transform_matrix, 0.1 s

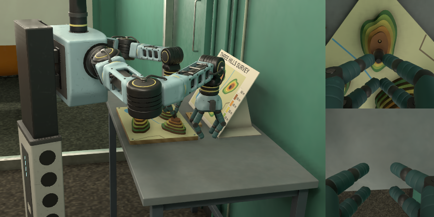R 339 -402 966, 0 0 -100, 95 -31 0, 26, tips 18 -21 131, 19 21 131, -19 21 131, -19 -21 131. L 401 -55 919, 0 0 -100, -89 -45 0, 8, tips 19 10 131, 19 -14 131, -19 -7 130, -19 7 130. Base. Camera -436 -1490 1521, 46 82 -34, 88 -48 3
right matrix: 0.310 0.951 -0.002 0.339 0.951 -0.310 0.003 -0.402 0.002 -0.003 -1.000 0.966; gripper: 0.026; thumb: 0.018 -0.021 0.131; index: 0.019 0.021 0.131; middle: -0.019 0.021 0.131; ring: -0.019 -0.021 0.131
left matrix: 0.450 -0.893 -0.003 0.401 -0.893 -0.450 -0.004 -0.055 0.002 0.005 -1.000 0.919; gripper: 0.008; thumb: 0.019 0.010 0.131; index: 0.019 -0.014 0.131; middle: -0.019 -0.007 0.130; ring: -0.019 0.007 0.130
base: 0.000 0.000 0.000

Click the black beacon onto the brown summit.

right matrix: 0.310 0.951 -0.002 0.339 0.951 -0.310 0.001 -0.402 0.001 -0.002 -1.000 0.966; thumb: 0.019 -0.021 0.131; ring: -0.019 -0.020 0.130
left matrix: 0.450 -0.893 -0.003 0.401 -0.893 -0.450 -0.003 -0.055 0.002 0.004 -1.000 0.918; gripper: 0.000; thumb: 0.019 0.006 0.130; index: 0.020 -0.006 0.129; middle: -0.019 -0.003 0.129; ring: -0.019 0.003 0.129
